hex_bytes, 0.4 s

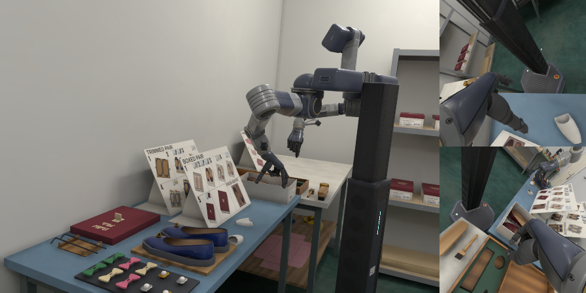R 450 350 2001, 4 99 9, -38 10 -92, 4, tips 15 33 125, 16 60 126, 6 43 74, -10 40 66, -22 39 60. L 238 390 1501, -13 99 7, -99 -12 -12, 96, tips 15 12 123, 24 -105 124, 6 -106 125, -10 -40 77, -21 -38 80. Base. Camera 553, 1 16 99, 100 -6 0

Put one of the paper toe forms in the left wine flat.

800800800800800800F5A80080080080080080080080080080080080080080080081E8497FD8187F57FC05C80179E80B80A89180E8018678008068017F08027FE7E8800800800
